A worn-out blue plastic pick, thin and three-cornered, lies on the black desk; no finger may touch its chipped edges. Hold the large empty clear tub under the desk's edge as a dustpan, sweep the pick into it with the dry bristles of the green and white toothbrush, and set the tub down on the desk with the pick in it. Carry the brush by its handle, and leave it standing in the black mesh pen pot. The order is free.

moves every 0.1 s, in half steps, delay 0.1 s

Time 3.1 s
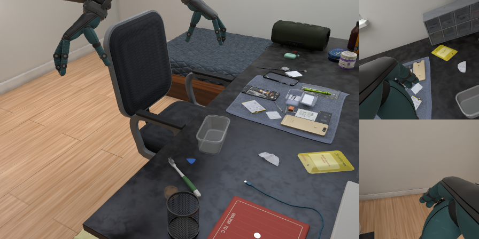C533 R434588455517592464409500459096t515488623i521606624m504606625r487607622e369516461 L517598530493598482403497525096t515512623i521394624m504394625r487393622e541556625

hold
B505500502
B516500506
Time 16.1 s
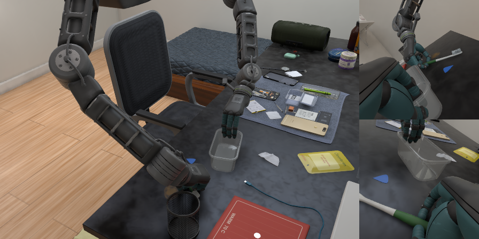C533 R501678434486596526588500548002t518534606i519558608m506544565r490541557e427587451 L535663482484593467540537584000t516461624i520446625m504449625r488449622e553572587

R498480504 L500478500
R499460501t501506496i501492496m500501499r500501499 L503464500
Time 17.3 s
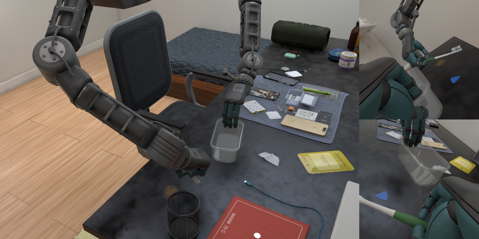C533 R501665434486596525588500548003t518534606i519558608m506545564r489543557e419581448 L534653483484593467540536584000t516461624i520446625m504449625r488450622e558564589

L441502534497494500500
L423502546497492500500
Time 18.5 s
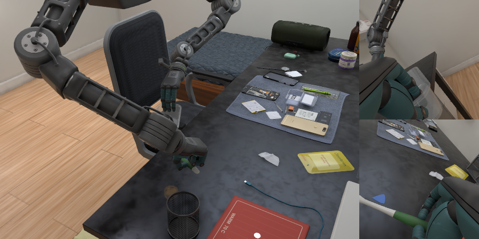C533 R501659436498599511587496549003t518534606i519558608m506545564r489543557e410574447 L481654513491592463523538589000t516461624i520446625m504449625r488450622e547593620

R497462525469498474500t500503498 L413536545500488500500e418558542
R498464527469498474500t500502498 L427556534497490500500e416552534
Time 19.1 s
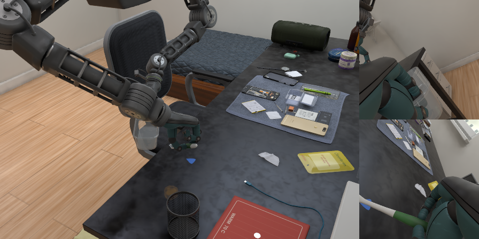C533 R501647443529593476583487554003t518534606i519558608m506545564r489543557e396552443 L463674521495592461513539591000t516461624i520446625m504449625r488450622e520610631

R499478525469498474500e512444483 L502578482500496500500e451518483
R499482525471498472500e503474494 L513558468e465512472
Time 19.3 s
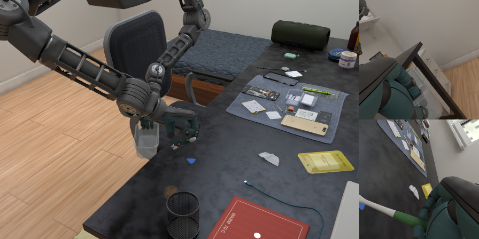C533 R501644445536588469582486556003t518534606i519558608m506545564r489543557e397548442 L462682520495592461512539591000t516461624i520446625m504449625r488450622e517611631

R498486521469498474500 L525534460e482506467
R495488524469498474500e490508507 L531518457500498500500e498502463
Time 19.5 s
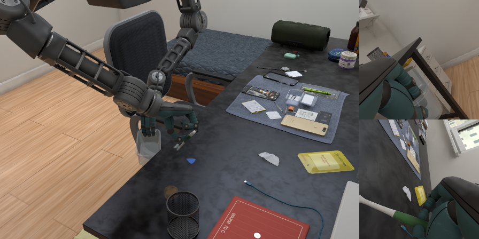C533 R501642447546579458580484558003t518534606i519558608m506545564r489543557e397544441 L464688516495592461511539591000t516461624i520446625m504449625r488450622e512613626

R498488521468498472500e493514507 L535502450e509498461
R498490518468498472500e480532517 L537498448e514496459
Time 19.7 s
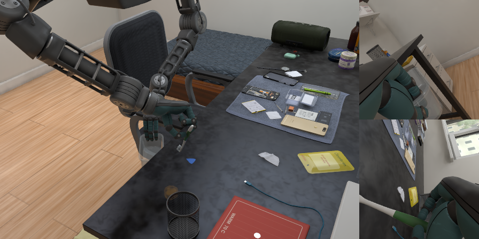C533 R502640449553569450578483560003t518534606i519558608m506545564r489543557e396545442 L468688510496592461510539592000t516461624i520446625m504449625r488450622e513612622

R497494520471498472500e467552532 L529496455e512494463
R495498521471498472500e458564543 L525498465t498484494m500505497e509494469
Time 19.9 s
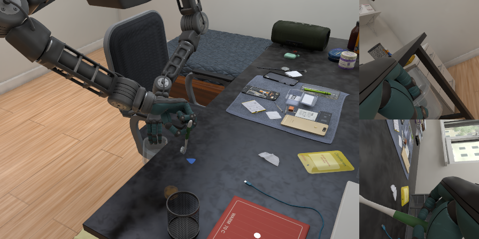C533 R502639450558560445576483562003t518534606i519558608m506545564r489543557e395547443 L471688506496592461511539591000t516461624i520446625m504449625r488450622e514612620

R497502523469498474500e465566544 L513498479e505496482
R500502520468498472500 Le502500493
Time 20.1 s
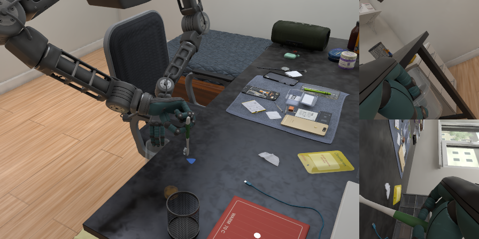C533 R502638452564548440574482565003t518534606i519558608m506545564r489543557e391554447 L473688503496592461511539592000t515461624i520446625m504449625r488450622e515611617

R501504518468498472500 L501500499499500499500
R500506520469498474500
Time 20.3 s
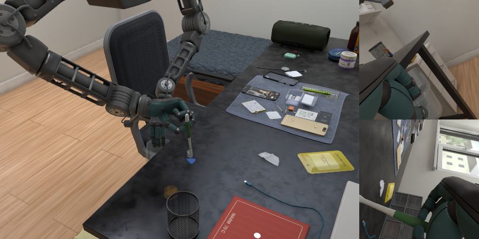C533 R502638455569531435571483568003t518534606i519558608m506545564r489543557e387563454 L473688503496592461511539591000t515461624i520446625m504449625r488450622e515611616

R500510520469498474500
R500512517469498474500
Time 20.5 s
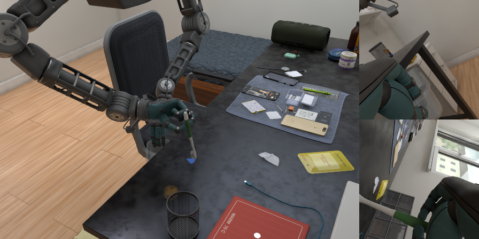C533 R502638456571521433570483570003t518534606i519558608m506545564r489543557e387566456 L473688503496592461511539591000t515461624i520446625m504449625r488450622e515612616

R501514516468498472500
R501516516469498474500
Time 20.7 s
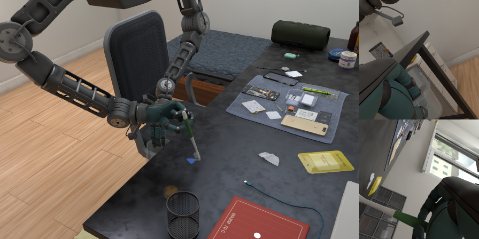C533 R502639458573507432568484572003t518534606i519558608m506545564r489543557e387572459 L473688503496592461511539591000t515461624i520446625m504449625r488450622e515612616

R502518517469498474500
R501518516472500477500
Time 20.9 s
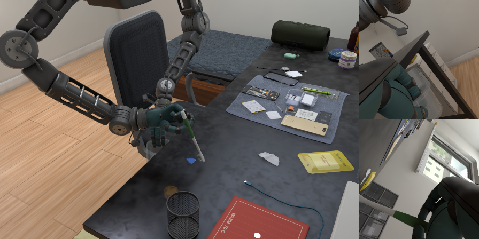C533 R502640460574492433566486574003t518534606i519558608m506545564r489543557e389578463 L473688503496592461511539591000t515461624i520446625m504449625r488450622e515612616

R501516513478500480500
R500510508485500487500
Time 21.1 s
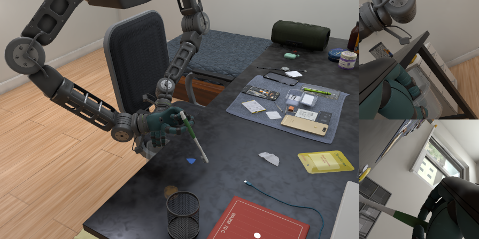C533 R502641462572477435564488576003t518534606i519558608m506545564r489543557e392586467 L473688503496592461511539591000t515461624i520446625m504449625r488450622e515612616

R500504503492498494500
R500502500
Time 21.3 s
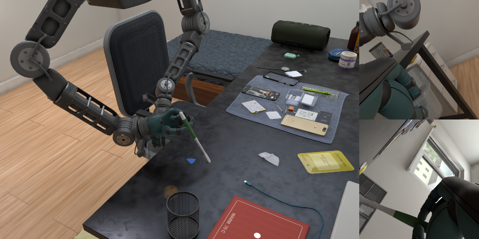C533 R502642463572473436564489576003t518534606i519558608m506545564r489543557e393587468 L473688503496592461511539591000t515461624i520446625m504449625r488450622e515612616

R501500499500500500500
hold
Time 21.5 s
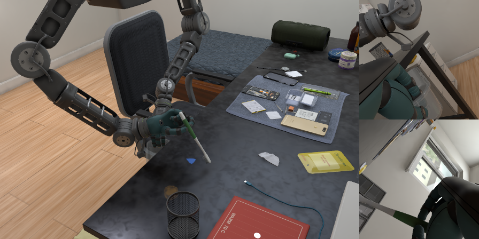C533 R502642463572473436563489577003t518534606i519558608m506545564r489543557e393587468 L473688503496592461511539591000t515461624i520446625m504449625r488450622e515612616

R499500501
R489504505
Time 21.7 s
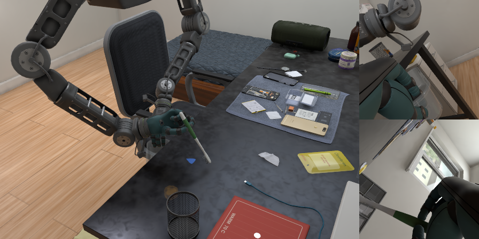C533 R503642463572473436564489576003t518534606i519558608m506545564r489543557e393588468 L473688503496592461511539591000t515461624i520446625m504449625r488450622e515612616

R477510514
R470516521
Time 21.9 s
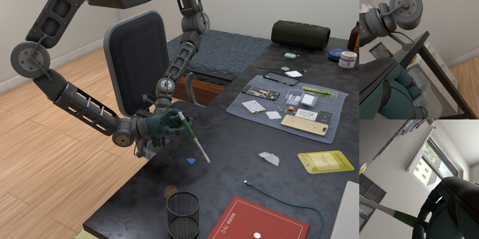C533 R501643464572473436564489576003t518534606i519558608m506545564r489543557e392587469 L473688503496592461511539591000t515461624i520446625m504449625r488450622e515612616

R468518522
R471520516
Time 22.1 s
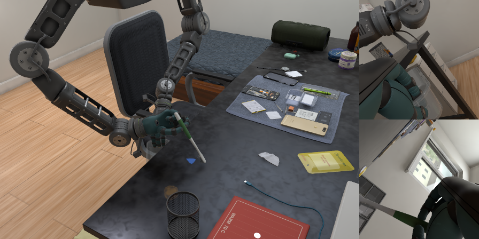C533 R498644466572473436564489576003t518534606i519558608m506545564r489543557e392587469 L473688503496592461511539591000t515461624i520446625m504449625r488450622e515612616

R473520515
R467514520
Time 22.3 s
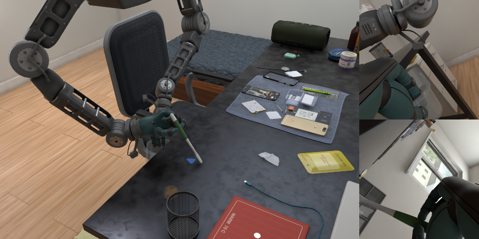C533 R494647468572473436564489576003t518534606i519558608m506545564r489543557e391588471 L473688503496592461511539591000t515461624i520446625m504449625r488450622e515612616

R457508527e480494517
R448504533
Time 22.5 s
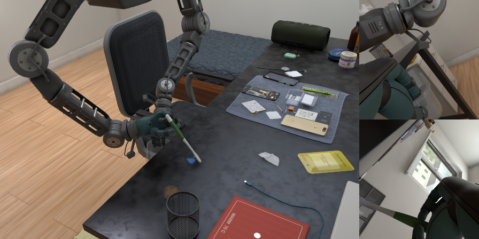C533 R490647471572473436564489576003t518534606i519558608m506545564r489543557e389587472 L473688503496592461511539591000t515461624i520446625m504449625r488450622e515611616

R446502533
R446502533499500499500
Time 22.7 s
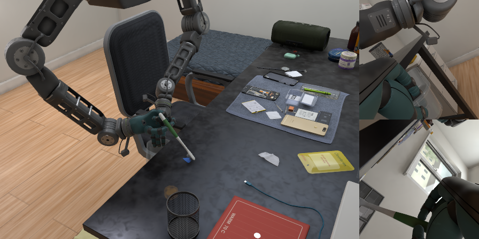C533 R485648474572473436564489576003t518534606i519558608m506545564r489543557e386586473 L473688503496592461511539591000t515461624i520446625m504449625r488450622e515611616

R446502533
R445502536
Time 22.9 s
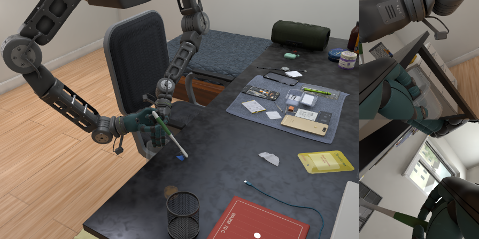C533 R479648477572472436564489576003t518534606i519558608m506545564r489543557e384584474 L473688503496592461511539591000t515461624i520446625m504449625r488450622e515611616

R447502534
R451500530
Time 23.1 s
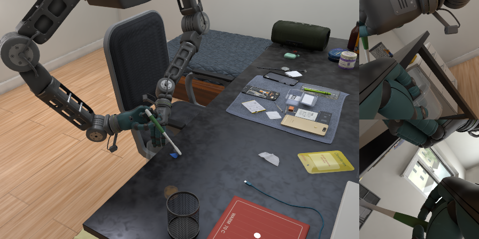C533 R475648480572473436564488576003t518534606i519558608m506545564r489543557e383584475 L473688503496592461511539591000t515461624i520446625m504449625r488450622e515611616

R457500525 Lt497485494m500504498
R461500523
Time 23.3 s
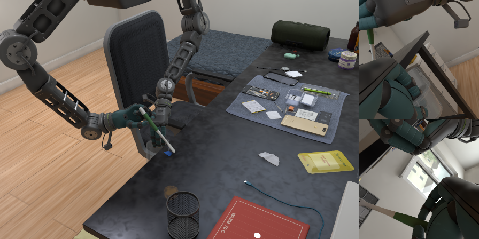C533 R469648484572473436564488576003t518534606i519558608m506545564r489543557e381582476 L473688503496592461511539591000t515461624i520446625m504449625r488450622e515611616

R464500523e486494514
R466502522
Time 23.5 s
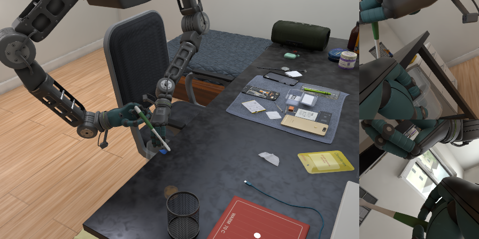C533 R465648486572472436564489576003t518534606i519558608m506545564r489543557e380581477 L473688503496592461511539591000t515461624i520446625m504449625r488449622e515611616

R468502519
R481500512e499496496
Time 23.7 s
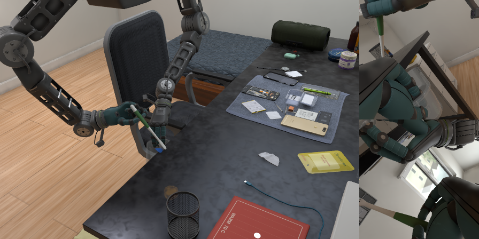C533 R462648488572472436564489576003t518534606i519558608m506545564r489543557e378581478 L473688503496592461511539591000t515461624i520446625m504449625r488449622e515611616

hold
hold
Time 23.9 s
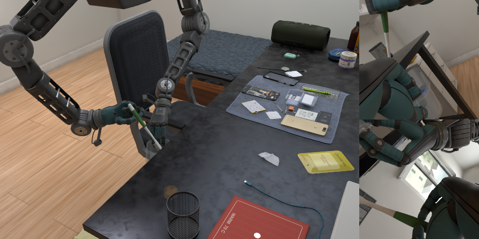C533 R461648489572472436564488576003t518534606i519558608m506545564r489543557e379581477 L473688503496592461511539591000t515461624i520446625m504449625r488449622e515612616

hold
R500492494501504501500 L488500517
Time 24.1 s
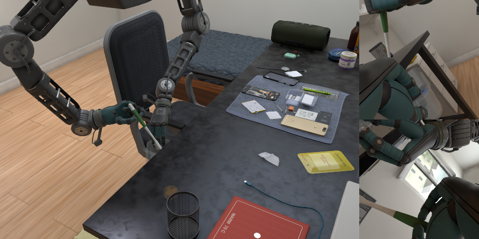C533 R461648489572472436564488576003t518534606i519558608m506545564r489543557e379581477 L473688503496592461511539591000t515461624i520446625m504449625r488449622e515612616

R500480486503508503500 L477500533
R500466477506512503500 L463502554
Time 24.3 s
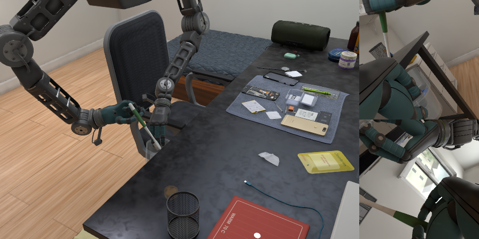C533 R461647488571473435565488575003t518534606i519558608m506545564r489543557e379580477 L472688505496592461511539591000t515461624i520446625m504449625r488449622e514612617

R504456469507516504500 L458498563e489504549
R509448455508520506500e497454459 L459482564
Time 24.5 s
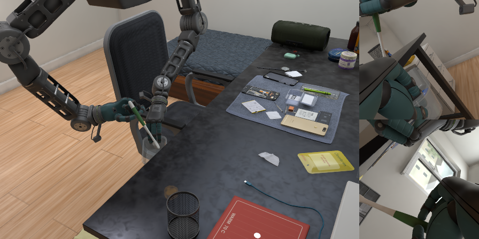C533 R461642484567476430570488570003t518534606i519558608m506545564r489543557e377575474 L467688512496592461511539591000t515461624i520446625m504449625r488449622e512613624

R514444445510524504500t500504497e505454451 L466460554499502501500
R521444438510524504500t500505497i501494498m500500499r500500499 L484428538500504500500
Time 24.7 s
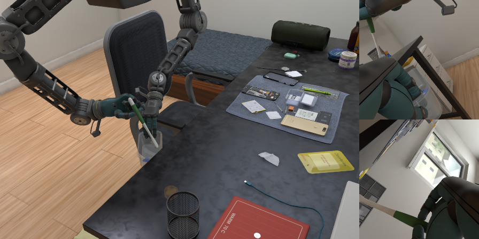C533 R462638480563480425574487566003t518534606i519558608m506545564r489543557e376573472 L464686517496592461511539591000t515461624i520446625m504449625r488449622e513612626

R524448438510522504500t500506496i501493497e512456452 L501402521500506500500
R527452436508522506500t500507496e528456440 L517388506500508500500
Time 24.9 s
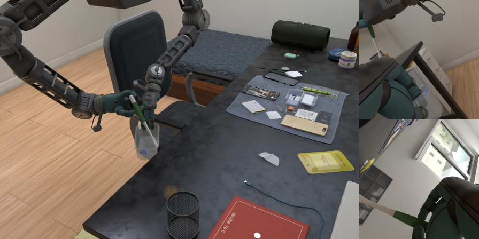C533 R464631472555484418581486557003t518534606i519558608m506545563r489543556e378565464 L463675521495592461513539591000t515461624i520446625m504449625r488449622e520610631

R530456430508522506500i501492496e541458433 L531390495500510500500
R531460429507520504500t501508495i502491495e539460443 L556408477500510500500
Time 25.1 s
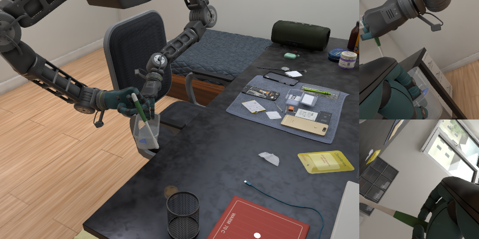C533 R467627464549488414585487551003t518534606i518557608m506545563r489543556e382561457 L465663521494592461516539591000t515461624i520446625m504449625r488449622e528606630

R533464430507520504500t501507495i502492496e541464450 L580434462500512500500
R534466429507520504500t500506496i501493497e545462451 L596464450500512500500
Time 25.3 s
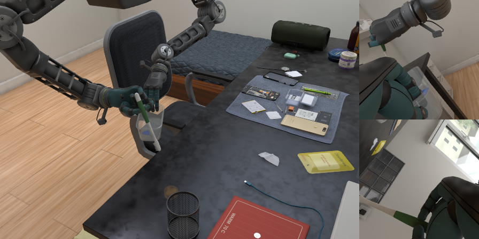C533 R469624459545490411588487546003t518534606i519557608m506545563r489543556e384559454 L470657519493592462518539590000t515461624i520446625m504449625r488449622e533604629

R536468427507520504500t500503497i500496498 L603486443500512500500
R534470426507518504500t499503498 L606496440500510500500
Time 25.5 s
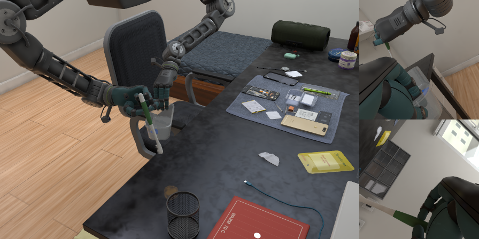C533 R473621451539493408591488539003t518534606i519557608m506545563r489543556e389555449 L480654514491592462523539589000t515461624i520446625m504449625r488449622e542597624

R534476426508518503500 L606498440499510501500
R537478426508518503500r500500501 L606500440499512501500
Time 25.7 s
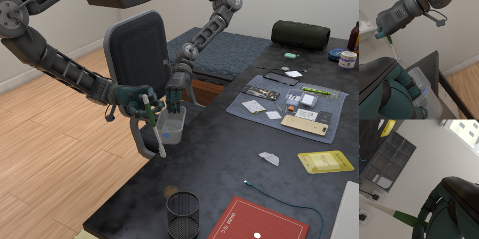C533 R477618441531497405594488532003t518534606i518558608m506545563r489543556e395549444 L493654506489592462527539588000t515461624i520446625m504449625r488449622e551588617

R537480426507518504500 L606500440500512500500
R536482424508518506500t500504497i501495498 L606498440500510500500
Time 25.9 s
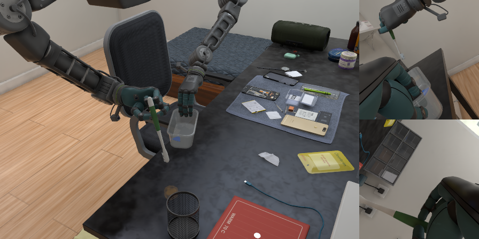C533 R480616434525500403596489525003t518534606i518558608m506545563r489543556e398546441 L504654500487592463531539587000t515461624i520446625m504449625r488449622e556581611

R536484422508518506500t500503497i501496498 L605500441500510500500
R536488422507518504500t500504497i501495498 L605500441500510500500
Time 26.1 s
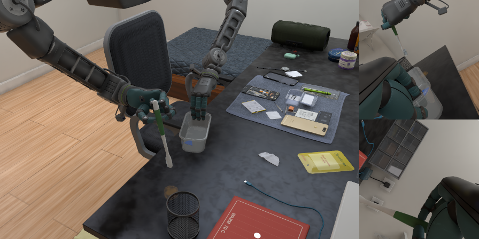C533 R483615427521503402597490520003t518534606i518558608m506545563r489543557e400544440 L512654495486592463533539586000t515461624i520446625m504449625r488449622e557578608

R536492422507518504500t500505497i501494498r500500499 L603500443500510500500
R534496423508518503500i501493497 L590508450500510500500
